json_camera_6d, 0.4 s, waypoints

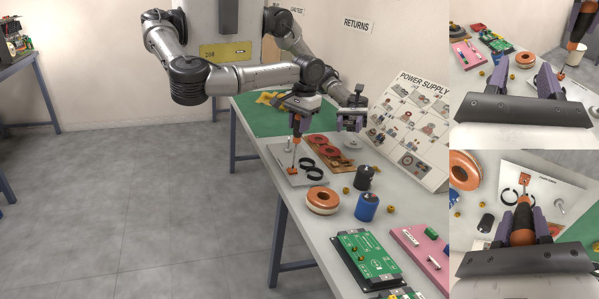R 229 -75 870, 1 86 52, -62 -40 67, 29. L 404 -77 923, -50 46 -74, -85 -8 53, 46. Base. Camera 1429, 0 -85 -52
{"right": {"position": [0.229, -0.075, 0.870], "rotation": [-0.785, 0.328, -0.526, -0.620, -0.401, 0.675], "gripper": 0.029}, "left": {"position": [0.404, -0.077, 0.923], "rotation": [-0.184, -0.887, -0.424, -0.846, -0.077, 0.528], "gripper": 0.046}, "base": [0.000, 0.000, 0.000]}

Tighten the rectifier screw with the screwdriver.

{"right": {"position": [0.230, -0.078, 0.867], "rotation": [-0.783, 0.329, -0.527, -0.621, -0.395, 0.677], "gripper": 0.000}, "left": {"position": [0.404, -0.078, 0.923], "rotation": [-0.183, -0.885, -0.429, -0.847, -0.080, 0.526], "gripper": 0.046}, "base": [0.000, 0.000, 0.000]}
